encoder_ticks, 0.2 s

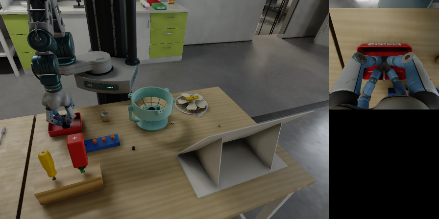R joints 49 -67 10 138 0 33 -52, 420 -42 48, 0 0 -100, 34 94 0, 26, tips 0 -22 157, 22 0 157, 0 23 157, -23 0 157. Torso joints 567. Base. Camera 1036 395 654, -78 -1 -62, -7 99 8
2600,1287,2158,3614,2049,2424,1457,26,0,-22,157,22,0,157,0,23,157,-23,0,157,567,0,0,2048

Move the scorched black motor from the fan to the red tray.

2607,1278,2164,3609,2049,2420,1459,11,0,-15,155,11,-1,152,-1,12,152,-11,-1,152,568,0,0,2048
